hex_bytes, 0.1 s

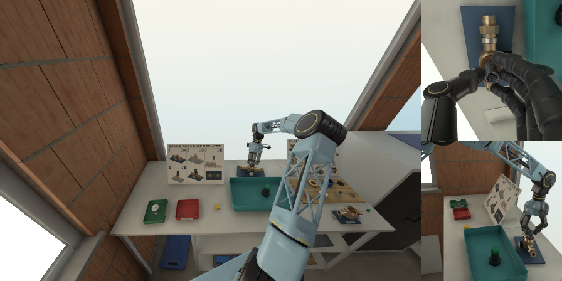R 327 730 826, -2 100 -6, -25 -6 -97, 20, tips 0 -23 175, 30 9 177, 0 21 179, -30 9 178. Camera 857, 0 55 84, 100 0 0

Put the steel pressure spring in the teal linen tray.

80280B7A2800800800F6E800800800800800800800800800800800800
